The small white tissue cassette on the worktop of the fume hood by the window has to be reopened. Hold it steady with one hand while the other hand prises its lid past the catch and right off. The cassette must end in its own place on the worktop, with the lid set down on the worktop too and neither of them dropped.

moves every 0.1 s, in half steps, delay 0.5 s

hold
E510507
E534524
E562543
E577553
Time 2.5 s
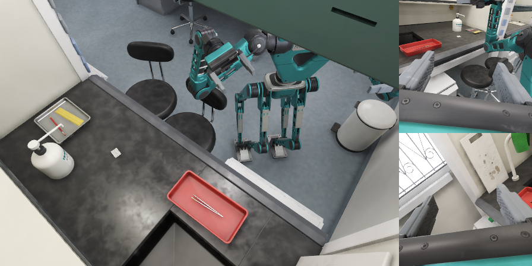C558 R528641383546507411415533458094e495710440 L638662403401507490491509599094e712721442

E570548
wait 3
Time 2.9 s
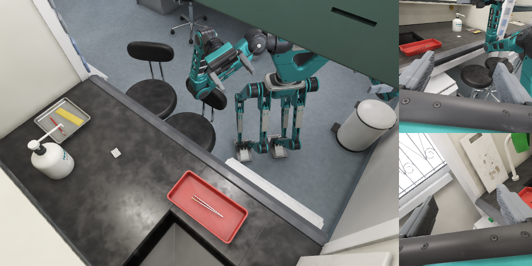C558 R528641383546507411415533458094e495710440 L638662403401507490491509599094e712721442

hold
hold
hold
hold
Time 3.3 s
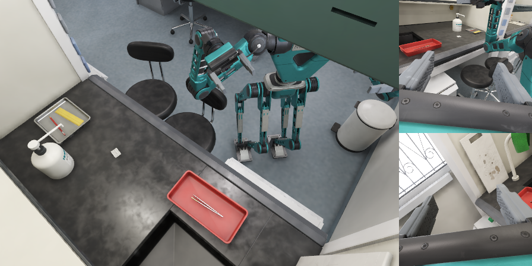C558 R528641383546507411415533458094e495710440 L638662403401507490491509599094e712721442

R474516498504506502500
R448532494509514503500
R427544491511520502500
R416552489514524503500
R408556489515524504500
R407554490516524506500
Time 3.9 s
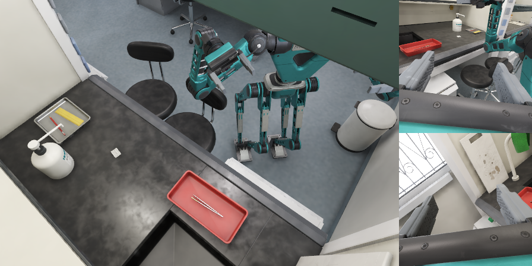C558 R526643382544508411414532460094e496711440 L639662403401507490491508599094e712721442

R405554491518526505500
R405552491518526505500
R404552489515526504500
R404552489515526504500
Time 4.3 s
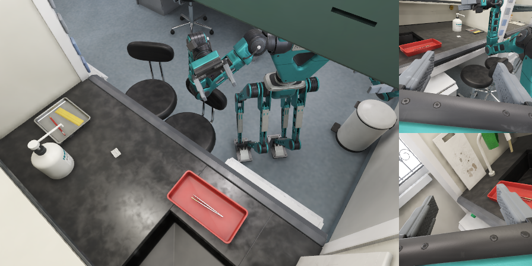C558 R509654380529518406408533478094e497716445 L638662403401507490491509599094e712721442

R405552491515526504500
R405550491516526506500
R405550491516526506500
R405550491515524504500
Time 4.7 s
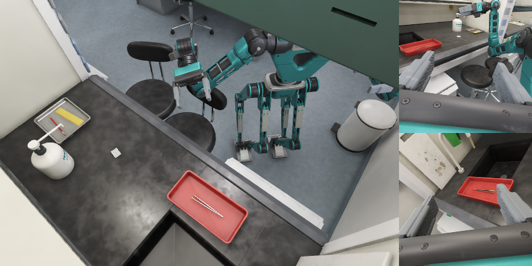C558 R488665378510531405405531500094e497718450 L638662403401507490491509599094e712721442

R405550491515524504500e493494504
R407550490515526504500
R407550490515526504500
R405552491514526507500
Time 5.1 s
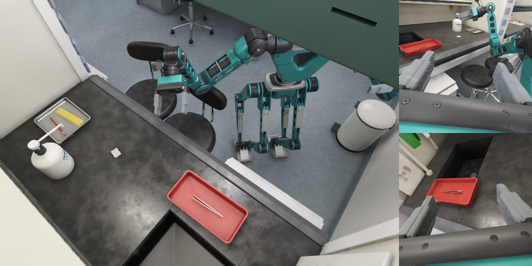C558 R464678376489543410406526524094e495718454 L638662403401507490491509599094e712721442

R407552490514526507500
R408552489515526504500
R411552489515524504500
R413554488513524506500
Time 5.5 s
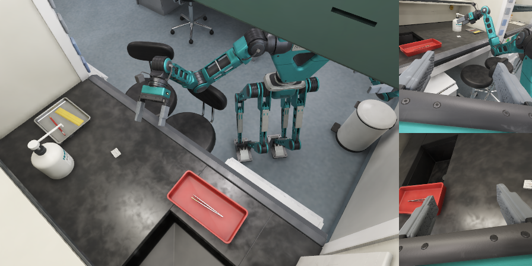C558 R446688374474552418411520541094e493715455 L638662403401507490491508599094e712721442

R417558488513524506500
R426558487512524504500
R448554487511520505500
R468546488508514504500e497482488
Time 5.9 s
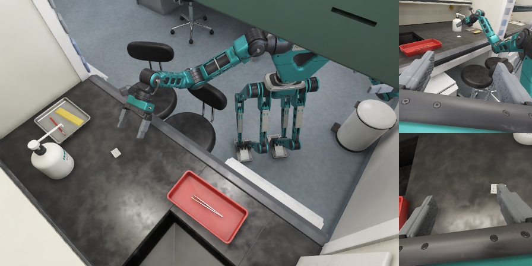C558 R425700372458559431420511559094e490710454 L638662403401507490491509599094e712721442

R484526491502508503500e497488495
hold
R502500499
hold
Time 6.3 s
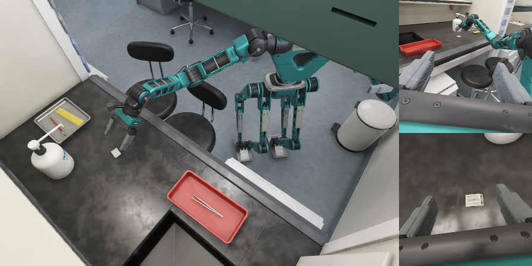C558 R410713370446564446430502572094e488703450 L638662403401507490491509599094e712721442

R500504500500500500497
R496516498e496496501
R493530493e493490500
R490534492500502500497
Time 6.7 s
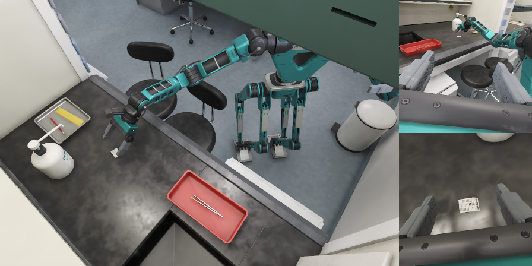C558 R408717369443564449433500574094e487701450 L638662403401507490491508599094e712721442

R491532494
R494528494500500500497
R498524497
R500518500500500500497
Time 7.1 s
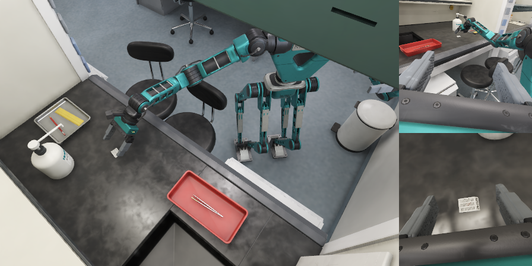C558 R407721368443564449433500574088e487701450 L638662403401507490491509599094e712721442

R500512500
R500506500500502500497
hold
R500504500502500499497
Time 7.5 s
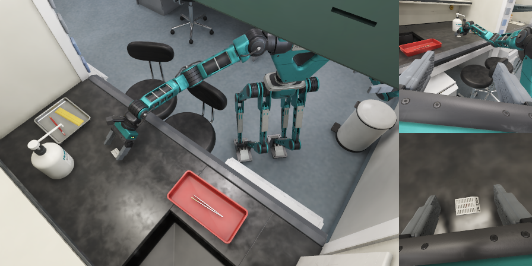C558 R406727367443564449433500575082e487701448 L638662403401507490491509599094e712721442

hold
R498504501500500500497
hold
R500504500500500500497
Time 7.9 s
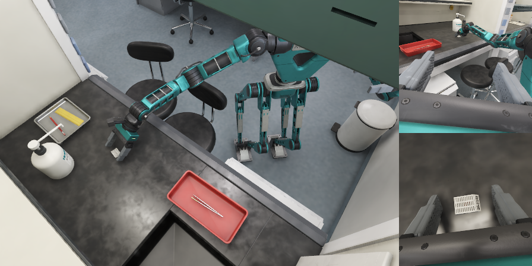C558 R406728367442564449434500575079e488702448 L639662403401507490491509599094e712721442

hold
R500504500502500499497
hold
R498504501500500500497
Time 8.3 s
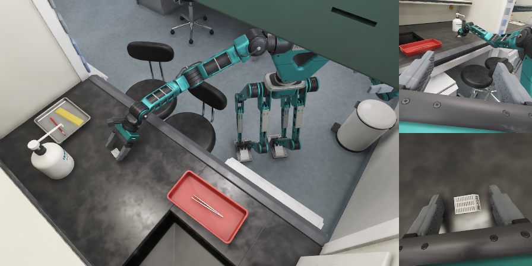C558 R406728367442564449434500575073e488702448 L639662403401507490491509599094e712721442

hold
R500504500502500499497
hold
R500504500500500500497
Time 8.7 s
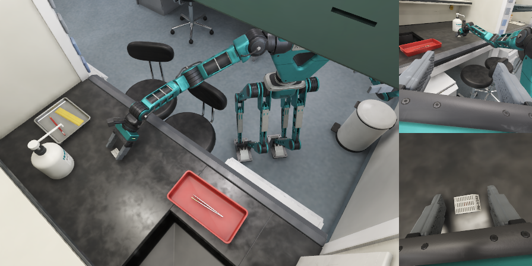C558 R406728367442564449434500575068e488702448 L639662403401507490491509599094e712721442

hold
R498504501500500500497
hold
R499504498502500499497
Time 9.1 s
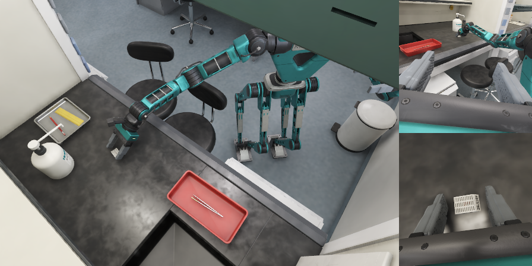C558 R406728367443564449434500575061e488702448 L639662403401507490491509599094e712721442

hold
R499504498500500500497
hold
R498504501500500500497
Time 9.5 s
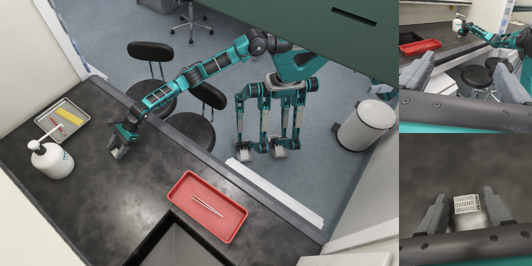C558 R406728367442564449434500575055e488702448 L639662403401507490491509599094e712721442

hold
R500504500500500500497
hold
R500504500502500499497
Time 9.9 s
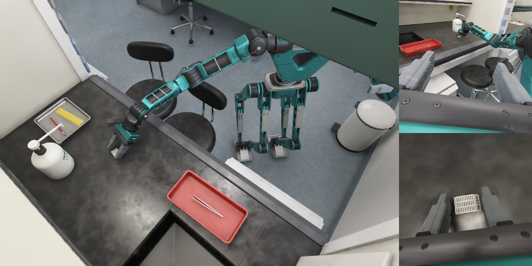C558 R406728367442564449434500575049e488702448 L639662403401507490491509599094e712721442

hold
R497504499500500500497
hold
R500504500
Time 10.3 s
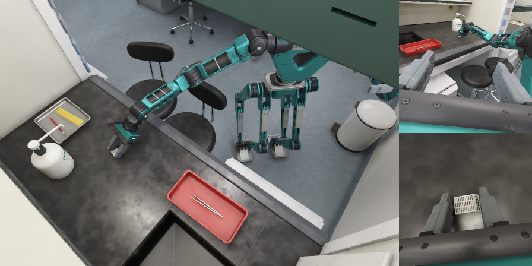C558 R406728367442564449434500575043e488702448 L639662403401507490491509599094e712721442

hold
hold
R507482500502496499500
R521460498502490499500
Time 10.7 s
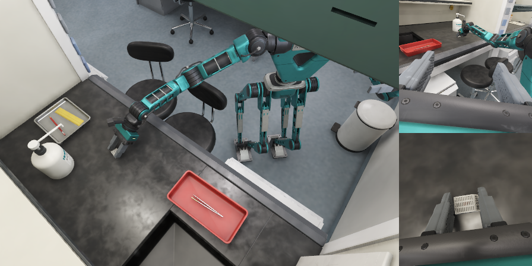C558 R405728367442564449434500575039e488702448 L639662403401507490491509599094e712721442

R547446498500482500500
R575450498500478500500e501522540
R594460497500478500500e508536538
R603468496499476498500
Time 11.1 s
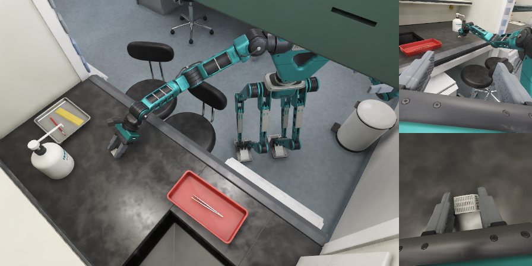C558 R406727367443565449433500574039e487701449 L638662403401507490491508599094e712721442

R608474496499476498500
R610478496500476500500
R610480496500474500500
R611482498499474498500
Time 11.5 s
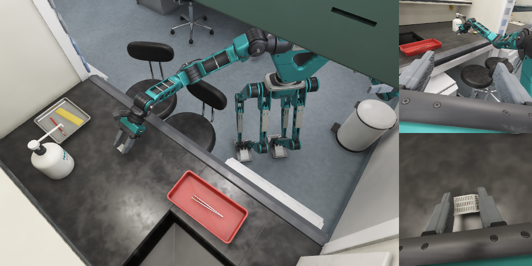C558 R424716367452564440421500562039e487705457 L638662403401507490491509599094e712721442

R613482497501474497500
R612484495502474499500
R612484495500474500500
R613486497499476498500
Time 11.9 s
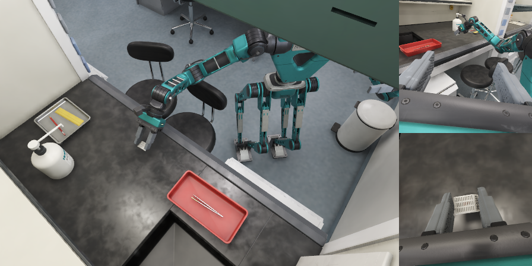C558 R445711366463564433412499548039e490712462 L638662403401507490491509599094e712721442

R613486497499476498500
R615486496500474500500
R615484496502474499500
R613484497501474497500 L499502498500500500460
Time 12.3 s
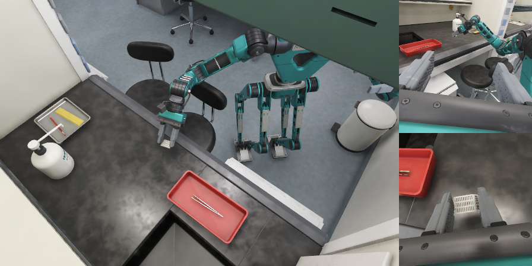C558 R469707366476564427405499531039e492715465 L638662403401507490491509599094e712721442

R611486498499474498500 L494508494500496500460
R611486498500474500500 L488516486501490502460
R613484497500474500500 L484524479501486502460
R613484497499476498500e492474462 L479530476501484502465
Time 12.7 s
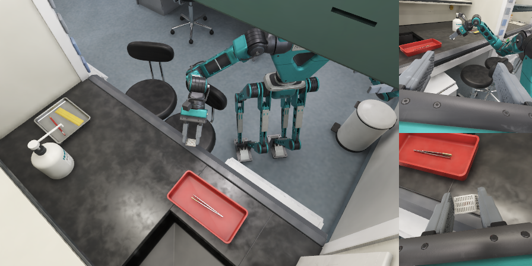C558 R494704365490565424401499513039e492715464 L638662403401507490491508599094e712721442

R613484497499474498500 L476536471502482503500
R611484498499474498500 L473542467501478504500
R613484499499474498500 L472544466501476504500
R613482499500474500500e515478425 L471546467502476503500
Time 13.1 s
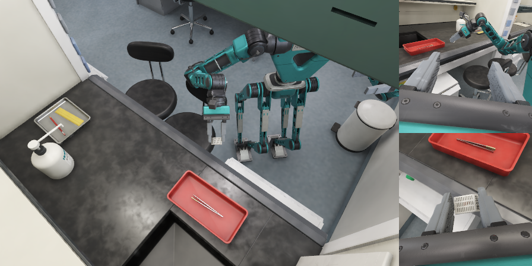C558 R522701364506565424400499492039e490710459 L636666399402506483483508598064e711723444

R611482498500476500500 L471546464502476503500
R613482497501474497500 L472546466502478503500
R613480497499474498500 L472546466502478503500
R613480497499474498500 L472546466502476503500
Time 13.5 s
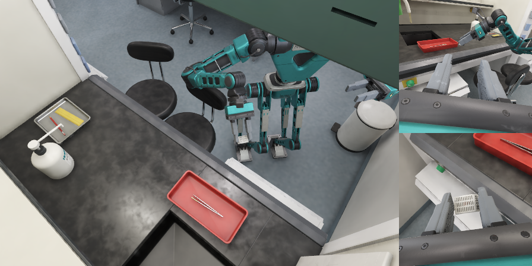C558 R543698364518564426403500476039e488702448 L630674393405504469469506595042e708729449

R613480499499474498500 L472542466502476503500
R611478501500476500500 L471538467502478503500
R605478499500476500500 L473532470502480503500
R598480499499478498500 L475524473501484502500
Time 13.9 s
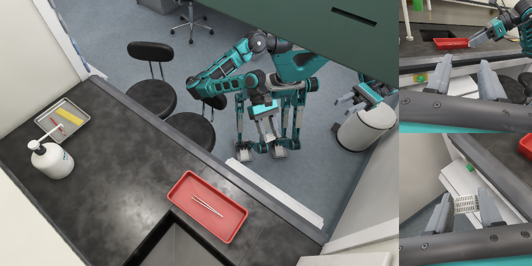C558 R568694364532565431409500458039e498704428 L624684385412502453453504588042e702735454

R579484500499482498500 L478512478501488502500
R558488500500486500500 L484506484501490502500
R532494501 L492502491
hold
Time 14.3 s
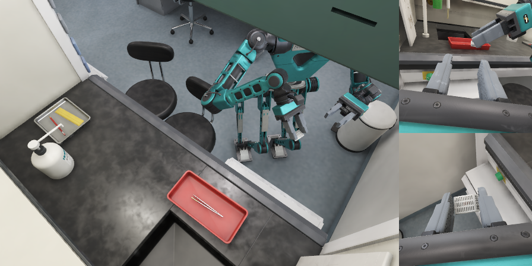C558 R595689364545565439420500440039e515704411 L617693377422500438438501578042e691741457

L498500501
hold
hold
hold
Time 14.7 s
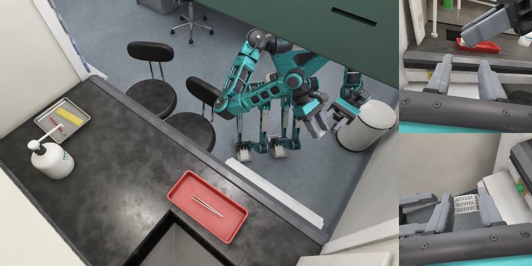C558 R605687364550565443425500434039e525702405 L614694374425500434434500575042e684743457

L488498489
L476496475
L470494469501500502500
L468494471
L472496476
